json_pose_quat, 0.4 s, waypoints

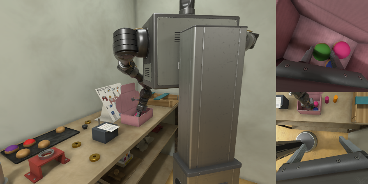R 443 -259 368, 18 38 -91, 91 -43 0, 110. L 540 132 24, 16 29 -94, 87 -50 -1, 52. Base. Camera -550 334 440, 97 -18 -18, -19 -98 -3
{"right": {"position": [0.443, -0.259, 0.368], "rotation": [0.116, -0.824, -0.523, -0.181], "gripper": 0.110}, "left": {"position": [0.540, 0.132, 0.024], "rotation": [0.087, -0.854, -0.493, -0.144], "gripper": 0.052}, "base": [0.000, 0.000, 0.000]}

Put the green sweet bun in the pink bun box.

{"right": {"position": [0.444, -0.258, 0.368]}, "left": {"position": [0.540, 0.132, 0.023], "rotation": [0.087, -0.854, -0.493, -0.143], "gripper": 0.062}}
